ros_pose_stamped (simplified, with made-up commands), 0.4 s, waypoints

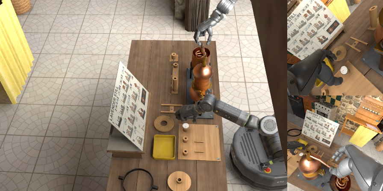R 525 -143 404, 3 32 -95, 99 -14 -1, 27, tips 15 25 125, 24 68 125, 6 67 125, -10 41 66, -21 39 60. L 656 148 118, 2 -1 -100, -91 42 -2, 66, tips 15 -6 124, 24 -87 125, 6 -87 125, -10 -40 66, -21 -39 59. Base. Camera 910 1281 1636, -2 -66 -75, -99 9 -5
right_pose: {position: {x: 0.5252, y: -0.1431, z: 0.4037}, orientation: {x: -0.747, y: -0.645, z: -0.119, w: 0.110}}
right_gripper: {position: 0.0274}
right_thumb: {thumb_x: 0.0151, thumb_y: 0.0252, thumb_z: 0.1247}
right_index: {index_x: 0.0237, index_y: 0.0677, index_z: 0.1253}
right_middle: {middle_x: 0.0058, middle_y: 0.0674, middle_z: 0.1253}
right_ring: {ring_x: -0.0096, ring_y: 0.0407, ring_z: 0.0655}
right_little: {little_x: -0.0214, little_y: 0.0389, little_z: 0.0596}
left_pose: {position: {x: 0.6556, y: 0.1479, z: 0.1180}, orientation: {x: -0.538, y: 0.843, z: -0.008, w: 0.007}}
left_gripper: {position: 0.0655}
left_thumb: {thumb_x: 0.0147, thumb_y: -0.0063, thumb_z: 0.1243}
left_index: {index_x: 0.0235, index_y: -0.0865, index_z: 0.1252}
left_middle: {middle_x: 0.0059, middle_y: -0.0871, middle_z: 0.1252}
left_ring: {ring_x: -0.0098, ring_y: -0.0397, ring_z: 0.0662}
left_little: {little_x: -0.0210, little_y: -0.0394, little_z: 0.0593}
base: {forward: 0.0000, left: 0.0000, turn_left: 0.000}

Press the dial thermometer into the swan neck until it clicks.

right_pose: {position: {x: 0.5270, y: -0.2062, z: 0.4167}, orientation: {x: -0.747, y: -0.645, z: -0.118, w: 0.111}}
right_gripper: {position: 0.0272}
right_thumb: {thumb_x: 0.0148, thumb_y: 0.0247, thumb_z: 0.1247}
right_index: {index_x: 0.0237, index_y: 0.0674, index_z: 0.1254}
right_middle: {middle_x: 0.0057, middle_y: 0.0670, middle_z: 0.1252}
right_ring: {ring_x: -0.0097, ring_y: 0.0408, ring_z: 0.0654}
right_little: {little_x: -0.0212, little_y: 0.0390, little_z: 0.0588}
left_pose: {position: {x: 0.6563, y: 0.1432, z: 0.0852}, orientation: {x: -0.538, y: 0.843, z: -0.008, w: 0.006}}
left_gripper: {position: 0.0651}
left_thumb: {thumb_x: 0.0149, thumb_y: -0.0065, thumb_z: 0.1245}
left_index: {index_x: 0.0236, index_y: -0.0859, index_z: 0.1252}
left_middle: {middle_x: 0.0059, middle_y: -0.0869, middle_z: 0.1251}
left_ring: {ring_x: -0.0099, ring_y: -0.0397, ring_z: 0.0663}
left_little: {little_x: -0.0216, little_y: -0.0395, little_z: 0.0595}
